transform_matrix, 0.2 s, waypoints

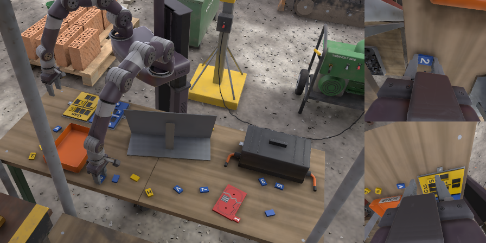R 481 -157 131, 0 0 -100, -83 -56 0, 50. L 519 389 17, 0 -1 -100, -87 -49 1, 37. Base. Camera 832 1311 1270, -46 -56 -69, -80 60 5
right matrix: 0.556 -0.831 -0.004 0.481 -0.831 -0.556 0.003 -0.157 -0.005 0.002 -1.000 0.131; gripper: 0.050
left matrix: 0.494 -0.870 -0.004 0.519 -0.870 -0.494 -0.008 0.389 0.005 0.008 -1.000 0.017; gripper: 0.037
base: 0.000 0.000 0.000

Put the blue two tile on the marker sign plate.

right matrix: 0.542 -0.840 -0.008 0.510 -0.840 -0.542 -0.006 -0.183 0.000 0.010 -1.000 0.169
left matrix: 0.493 -0.870 -0.003 0.518 -0.870 -0.493 -0.008 0.388 0.005 0.007 -1.000 0.018; gripper: 0.026
